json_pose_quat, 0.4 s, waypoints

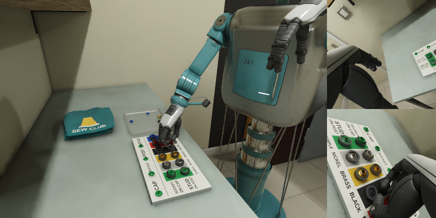R 516 -50 32, 4 1 -100, 97 22 4, 5, tips 17 33 106, 18 61 108, 7 43 74. L 398 222 349, 0 0 -100, -100 0 0, 96, tips 15 12 123, 21 -106 124, 4 -106 125. Base. Camera 866 431 429, -51 -76 -41, -83 56 0
{"right": {"position": [0.516, -0.050, 0.032], "rotation": [0.012, 0.623, 0.782, 0.017], "gripper": 0.005, "thumb": [0.017, 0.033, 0.106], "index": [0.018, 0.061, 0.108], "middle": [0.007, 0.043, 0.074]}, "left": {"position": [0.398, 0.222, 0.349], "rotation": [0.000, 0.707, -0.707, 0.000], "gripper": 0.096, "thumb": [0.015, 0.012, 0.123], "index": [0.021, -0.106, 0.124], "middle": [0.004, -0.106, 0.125]}, "base": [0.000, 0.000, 0.000]}

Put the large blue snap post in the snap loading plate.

{"right": {"position": [0.476, -0.203, 0.040], "rotation": [0.009, 0.660, 0.751, 0.013], "gripper": 0.004, "thumb": [0.018, 0.034, 0.106], "middle": [0.007, 0.044, 0.074]}}
